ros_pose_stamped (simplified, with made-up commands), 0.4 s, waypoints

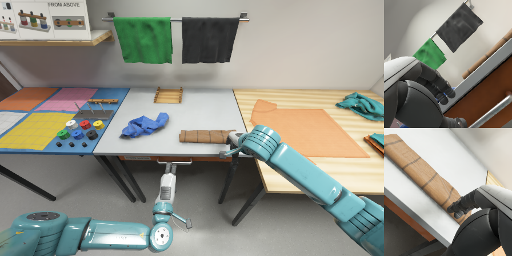R 515 -151 818, 1 0 -100, 100 -1 1, 96, tips 15 -10 124, 21 103 125, 4 104 125. L 479 78 736, 81 0 -58, -58 1 -81, 34, tips 15 -23 124, 21 -71 125, 4 -71 125. Base. Head 0 45. Camera 180 0 1290, 71 0 -71, 0 -100 0
right_pose: {position: {x: 0.5147, y: -0.1508, z: 0.8175}, orientation: {x: 0.710, y: 0.704, z: 0.003, w: 0.002}}
right_gripper: {position: 0.0960}
right_thumb: {thumb_x: 0.0146, thumb_y: -0.0105, thumb_z: 0.1235}
right_index: {index_x: 0.0209, index_y: 0.1026, index_z: 0.1253}
right_middle: {middle_x: 0.0040, middle_y: 0.1042, middle_z: 0.1254}
left_pose: {position: {x: 0.4786, y: 0.0778, z: 0.7355}, orientation: {x: -0.627, y: 0.632, z: -0.322, w: 0.323}}
left_gripper: {position: 0.0335}
left_thumb: {thumb_x: 0.0151, thumb_y: -0.0226, thumb_z: 0.1245}
left_index: {index_x: 0.0211, index_y: -0.0711, index_z: 0.1251}
left_middle: {middle_x: 0.0042, middle_y: -0.0712, middle_z: 0.1254}
base: {forward: 0.0000, left: 0.0000, turn_left: 0.000}
head: {pan: 0.001, tilt: 0.785}

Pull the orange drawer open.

right_pose: {position: {x: 0.5147, y: -0.1508, z: 0.8172}, orientation: {x: 0.710, y: 0.704, z: 0.003, w: 0.002}}
right_thumb: {thumb_x: 0.0147, thumb_y: -0.0105, thumb_z: 0.1237}
right_index: {index_x: 0.0210, index_y: 0.1044, index_z: 0.1251}
right_middle: {middle_x: 0.0040, middle_y: 0.1046, middle_z: 0.1255}
left_pose: {position: {x: 0.5113, y: 0.0913, z: 0.6820}, orientation: {x: -0.562, y: 0.567, z: -0.428, w: 0.423}}
left_gripper: {position: 0.0337}
left_thumb: {thumb_x: 0.0150, thumb_y: -0.0223, thumb_z: 0.1245}
left_index: {index_x: 0.0211, index_y: -0.0708, index_z: 0.1256}
left_middle: {middle_x: 0.0042, middle_y: -0.0714, middle_z: 0.1255}
head: {pan: 0.003, tilt: 0.784}
